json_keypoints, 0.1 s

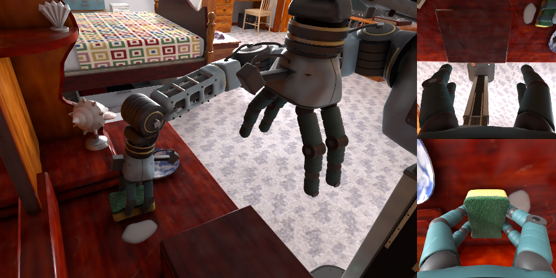R 621 -346 37, 18 -1 -98, 8 100 0, 49, tips 19 -32 132, 19 33 131, -19 33 132, -19 -33 132. L 468 -82 308, 0 0 -100, 0 -100 0, 112, tips 19 66 131, 19 -66 131, -19 -66 131, -19 66 131. Camera 714 124 519, -43 -71 -55, -87 48 6
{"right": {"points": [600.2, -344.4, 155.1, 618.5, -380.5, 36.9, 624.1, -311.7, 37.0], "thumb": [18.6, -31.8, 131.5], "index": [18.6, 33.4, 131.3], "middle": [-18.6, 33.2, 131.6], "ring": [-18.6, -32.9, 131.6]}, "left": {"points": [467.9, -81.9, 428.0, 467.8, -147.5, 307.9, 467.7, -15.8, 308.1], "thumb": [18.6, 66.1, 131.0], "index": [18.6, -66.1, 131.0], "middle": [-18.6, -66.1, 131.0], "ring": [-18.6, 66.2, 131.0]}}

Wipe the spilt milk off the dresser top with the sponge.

{"right": {"points": [600.5, -343.9, 145.9, 619.4, -372.6, 27.8, 623.8, -318.5, 27.8], "thumb": [18.6, -28.0, 130.5], "index": [18.6, 29.0, 131.4], "middle": [-18.6, 27.9, 130.4], "ring": [-18.6, -28.0, 130.5]}, "left": {"points": [468.0, -81.7, 427.8, 467.8, -147.5, 307.8, 467.8, -15.8, 307.9]}}
